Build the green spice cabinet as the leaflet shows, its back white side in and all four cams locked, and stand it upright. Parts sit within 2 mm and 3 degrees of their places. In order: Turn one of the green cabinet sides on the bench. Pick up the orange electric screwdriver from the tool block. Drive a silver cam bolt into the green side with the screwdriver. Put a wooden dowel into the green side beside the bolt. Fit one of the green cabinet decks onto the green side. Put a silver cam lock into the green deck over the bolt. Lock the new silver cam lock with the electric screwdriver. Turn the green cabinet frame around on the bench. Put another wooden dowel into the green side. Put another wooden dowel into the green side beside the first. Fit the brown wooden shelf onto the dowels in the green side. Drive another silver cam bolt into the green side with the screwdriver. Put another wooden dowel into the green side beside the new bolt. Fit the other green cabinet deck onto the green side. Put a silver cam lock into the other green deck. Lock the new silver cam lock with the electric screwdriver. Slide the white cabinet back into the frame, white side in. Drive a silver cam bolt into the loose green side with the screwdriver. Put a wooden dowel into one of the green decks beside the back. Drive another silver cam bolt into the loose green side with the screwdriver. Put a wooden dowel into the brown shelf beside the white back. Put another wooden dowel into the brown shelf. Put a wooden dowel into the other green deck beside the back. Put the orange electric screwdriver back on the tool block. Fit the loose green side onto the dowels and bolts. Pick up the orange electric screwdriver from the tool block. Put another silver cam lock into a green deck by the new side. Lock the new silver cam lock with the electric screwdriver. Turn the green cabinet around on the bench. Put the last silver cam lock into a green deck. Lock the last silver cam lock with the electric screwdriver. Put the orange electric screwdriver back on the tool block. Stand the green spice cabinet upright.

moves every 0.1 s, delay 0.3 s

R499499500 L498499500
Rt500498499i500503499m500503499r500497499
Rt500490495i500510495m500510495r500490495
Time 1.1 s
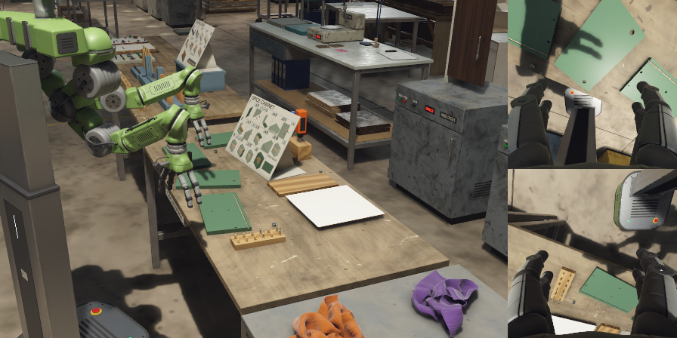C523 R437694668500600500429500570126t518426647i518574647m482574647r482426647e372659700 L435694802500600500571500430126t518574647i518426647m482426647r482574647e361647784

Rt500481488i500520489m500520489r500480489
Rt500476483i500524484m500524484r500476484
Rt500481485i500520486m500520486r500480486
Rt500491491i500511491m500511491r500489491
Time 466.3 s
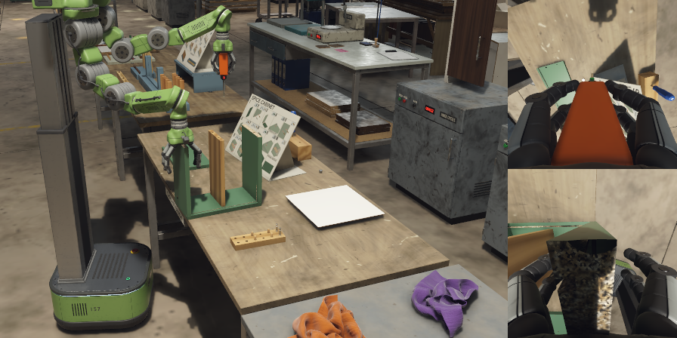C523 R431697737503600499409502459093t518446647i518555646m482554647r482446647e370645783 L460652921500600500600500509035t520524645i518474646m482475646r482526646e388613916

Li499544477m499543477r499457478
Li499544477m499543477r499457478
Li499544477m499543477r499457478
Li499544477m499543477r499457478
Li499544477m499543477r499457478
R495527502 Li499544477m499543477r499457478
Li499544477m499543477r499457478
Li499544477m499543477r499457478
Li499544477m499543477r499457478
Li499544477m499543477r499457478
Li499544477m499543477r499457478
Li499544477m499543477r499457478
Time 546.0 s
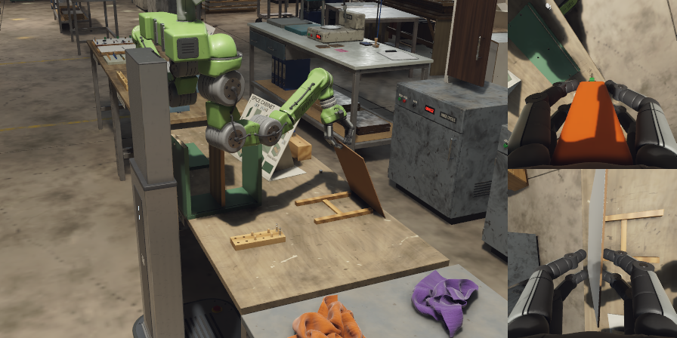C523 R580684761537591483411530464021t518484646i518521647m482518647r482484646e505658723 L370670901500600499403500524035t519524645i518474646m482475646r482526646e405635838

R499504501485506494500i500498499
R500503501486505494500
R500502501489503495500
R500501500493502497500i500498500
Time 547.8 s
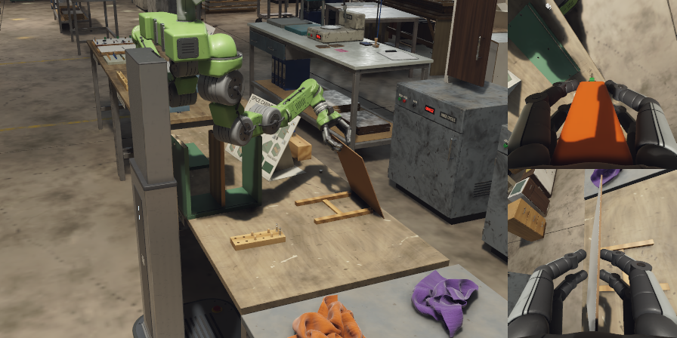C523 R581686761546567442411530465018t518484646i518518646m482516647r482484646e506653736 L370670901500600499403500524035t519524645i518474646m482475646r482526646e405635838

Rt500504500m500494500r500505500
Rt500504500m500500499r500505500
Rt500504500r500505500
Rt500504501r500505500
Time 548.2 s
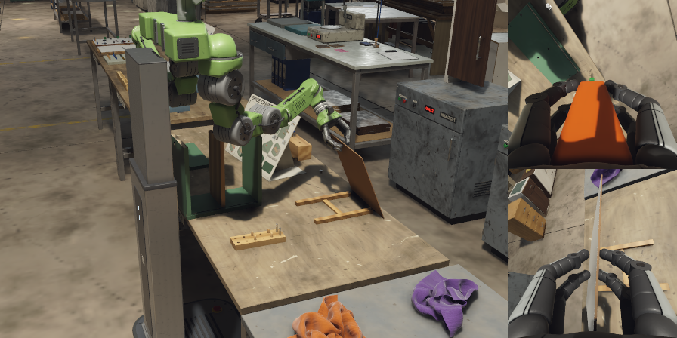C523 R581686761546567442411530465013t518489646i518518647m482511647r482489647e506653736 L370670901500600499403500524035t519524645i518474646m482475646r482526646e405635838

Rt500502499i500494498m500493498r500505498
Rt500510494i500480492m500478491r500517490
Rt500520487i500466482m500465480r500530479
Rt500524482i500461474m500459469r500540468
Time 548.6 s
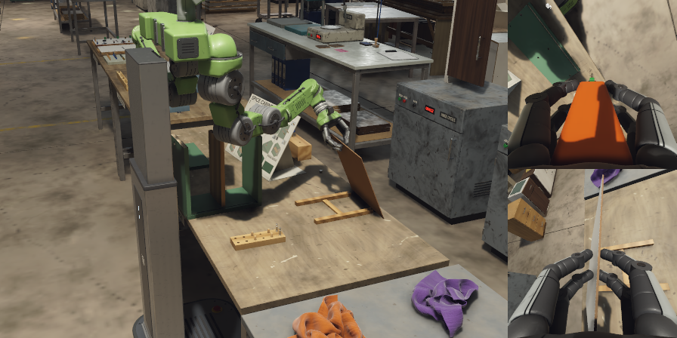C523 R581686761546567442411530465009t519494647i518518647m482512646r482495647e506653736 L370670901500600499403500524035t519524645i518474646m482475646r482526646e405635838

Rt500522484i500463475m500461470
R499499499i500464476
Rt500521485m500461471
hold
hold
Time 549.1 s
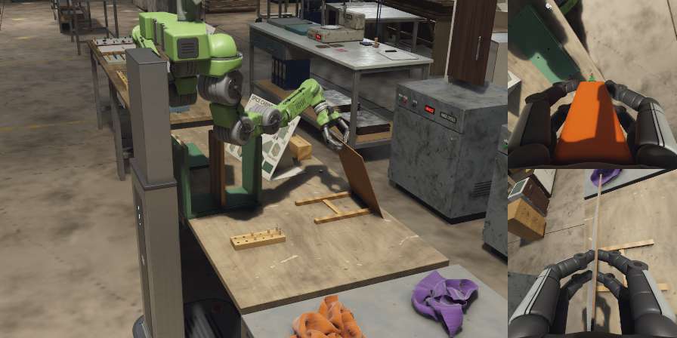C523 R581686761546568442411530465000t519499643i518511644m482507645r482495646e506653736 L370670901500600499403500524035t519524645i518474646m482475646r482526646e405635838

R499494498
R499488498
R500483499
R502480500499499500500
R509476503497499506500
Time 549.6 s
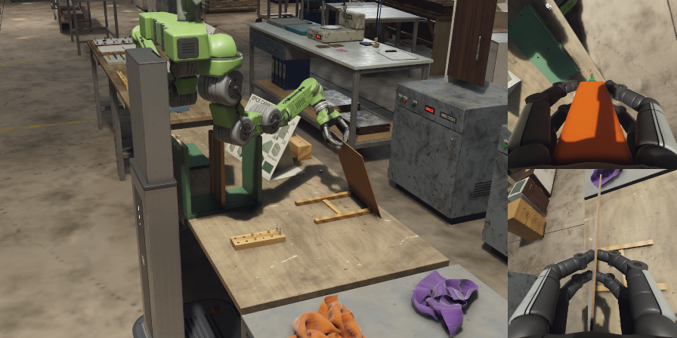C523 R580684761545568442411530465000t519499643i518511644m482507645r482495646e506652736 L370670901500600499403500524035t519524645i518474646m482475646r482526646e405635838

R518472506495500512500
R522471508494500515500
R521473508494500515500e532453524
R515478506496500511500
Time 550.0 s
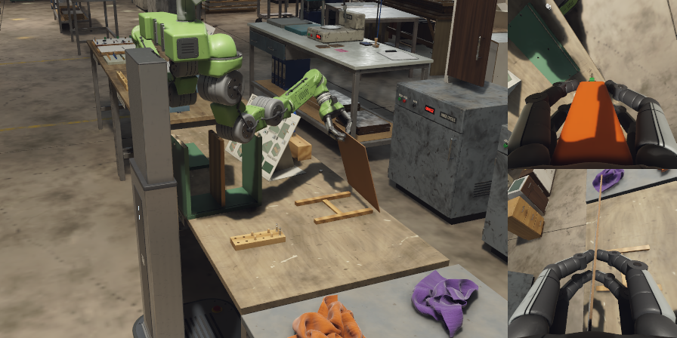C523 R583675762541569440410523464000t519498643i518511644m482507645r482495646e508646738 L370670901500600500403500524035t519524645i518474646m482475646r482526646e405635838

R509484502498500506500
R503490499499499502500
R499495498
hold
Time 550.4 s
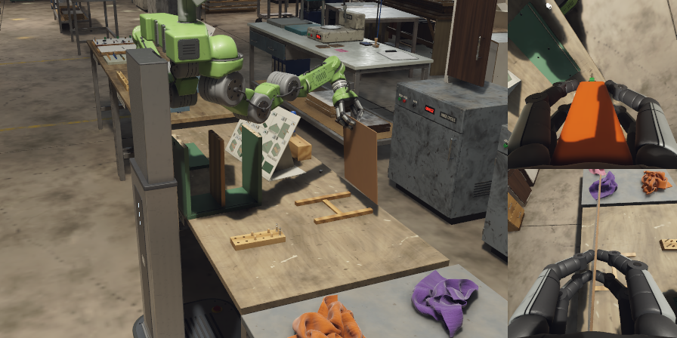C523 R591666766527570434407501463000t519498643i518511644m482507645r482495646e522626748 L370671901500600499403500524035t519524645i518474646m482475646r482526646e405636838

hold
hold
hold
hold
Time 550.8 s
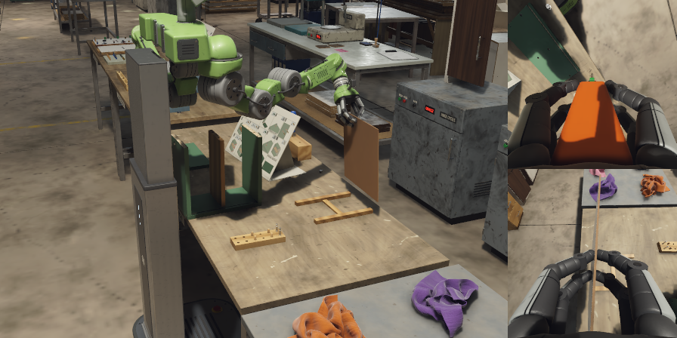C523 R591665766527570434407500462000t519498643i518511644m482507645r482495646e523623749 L370670901500600499403500524035t519524645i518474646m482475646r482526646e404635838

hold
hold
hold
hold
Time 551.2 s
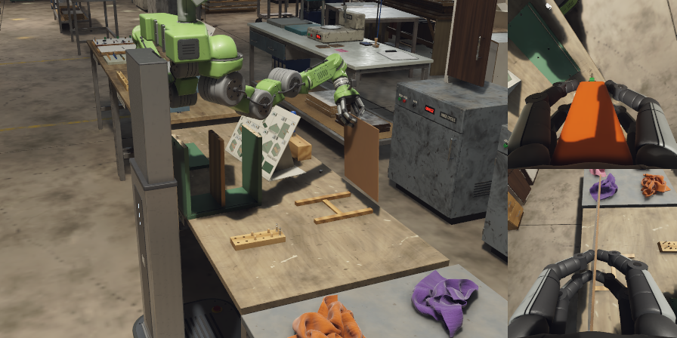C523 R592665766527570434407500462000t519498643i518511644m482507645r482495646e523623749 L370670901500600499403500524035t519524645i518474646m482475646r482526646e405635838

R498499498
hold
hold
hold
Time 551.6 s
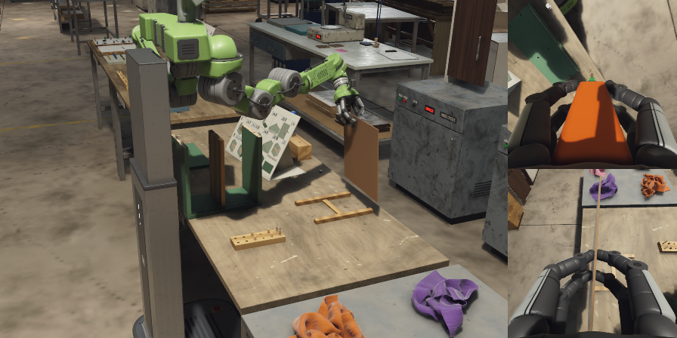C523 R592665766527570434407500462000t519498643i518511644m482507645r482495646e523623749 L370670901500600499403500524035t519524645i518474646m482475646r482526646e405635838

R497494501500497500500
R496487505500494501500
R494478511500489501500
R493470517500485501500
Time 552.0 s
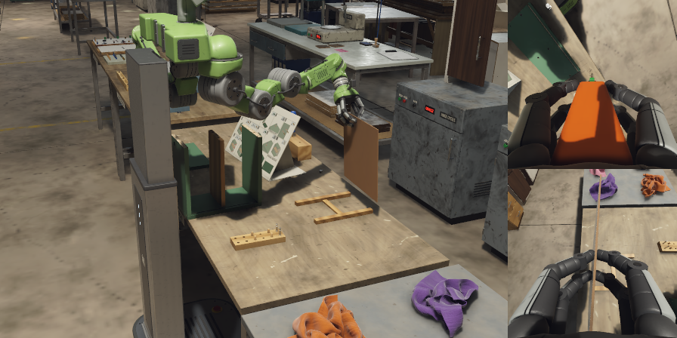C523 R591665766527570434408500462000t519498643i518511644m482507645r482495646e523623749 L370670901500600499403500524035t519524645i518474646m482475646r482526646e405635838

R491467520500482501500
R491465521500481501500
R492465520500481501500
R493465520500481502500
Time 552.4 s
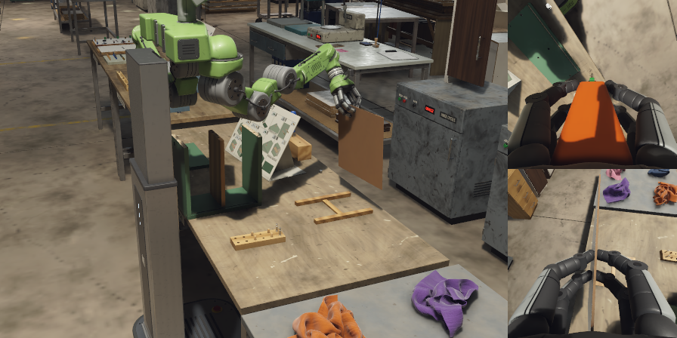C523 R590654773538571441416499445000t519498643i518511644m482507645r482495646e519620750 L370670901500600499403500524035t519524645i518474646m482475646r482526646e405635838

R493465520500481502500
R493465520500481501500
R492465521500481501500
R492464520501481501500t499521486m500460470
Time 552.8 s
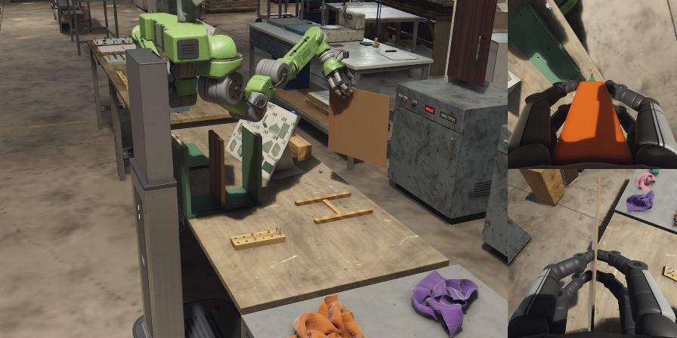C523 R587639783551572454436497423000t519498643i518511644m482507645r482495646e513615750 L370670901500600499403500524035t519524645i518474646m482475646r482526646e405635838

R492464520501481501500
R492465520500481501500
R493465520500481501500
R493465520501481501500
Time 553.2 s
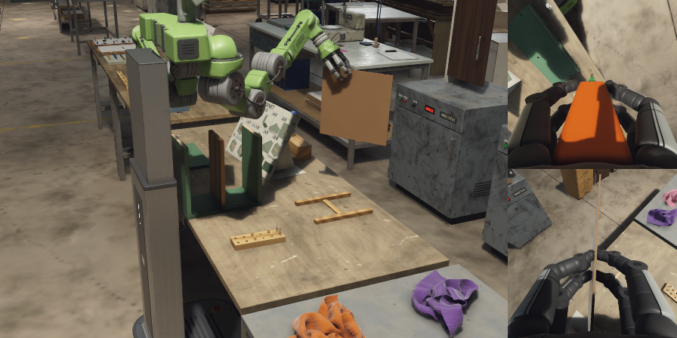C523 R584624794561574471461496408000t518498643i518511644m482507645r482495646e509609751 L370670901500600499403500524035t519524645i518474646m482475646r482526646e405635838

R493465520501481502500e501490509
R493465520501481502500
R493466519501481501500
R493468517501483501500
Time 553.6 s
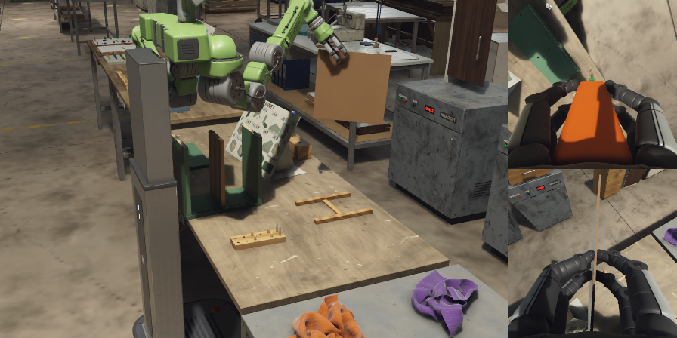C523 R582609805565576489489495401000t518498643i518511644m482507645r482495646e507601752 L370670901500600499403500524035t519524645i518474646m482475646r482526646e405635838

R495476512501487500500e502487505
R497485506501492500500e502495504
R498493501501496500500
R499497499
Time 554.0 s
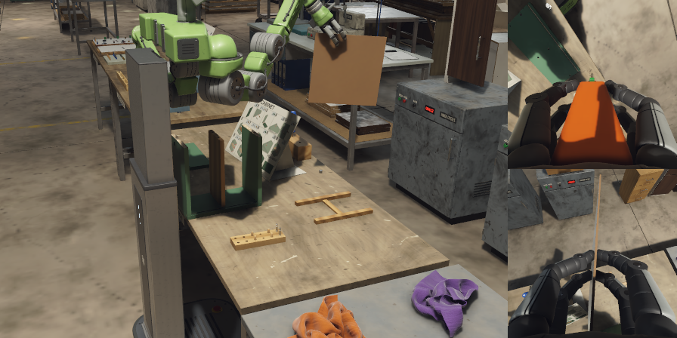C523 R579596814563577507515496401000t518498643i518511644m482507645r482495646e508593755 L370670901500600499403500524035t519524645i518474646m482475646r482526646e405635838

hold
hold
hold
B497498501
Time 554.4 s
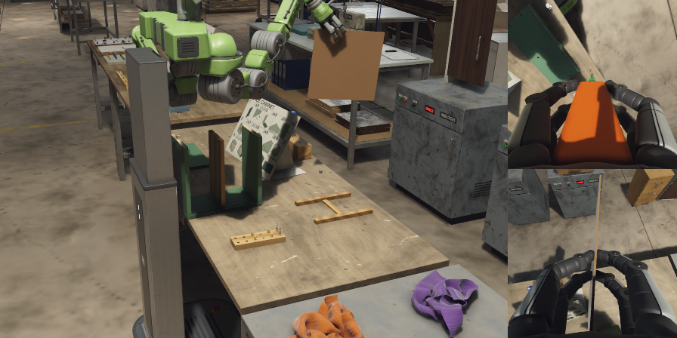C523 R579593816562577511521496402000t518498643i518511644m482507645r482495646e509591756 L370670901500600499403500524035t519524645i518474646m482475646r482526646e405635838

B490496503
B483493505
B476490508
B470487510
